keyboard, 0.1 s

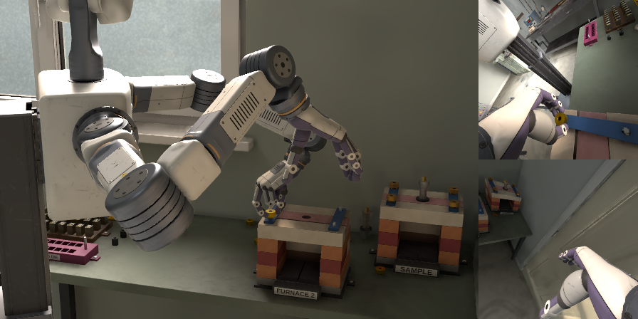R 143 405 1204, 0 100 0, 96 0 27, 96, tips 15 -12 123, 21 106 124, 4 106 125, -13 107 122, -28 104 102. L 86 686 1743, 1 100 -1, 94 0 34, 20, tips 17 -29 124, 24 -64 125, 7 -64 125, -10 -43 55, -22 -42 51. Base. Camera 896, 0 30 95, 100 0 0

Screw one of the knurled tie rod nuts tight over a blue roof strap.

L> w1 e12 x15
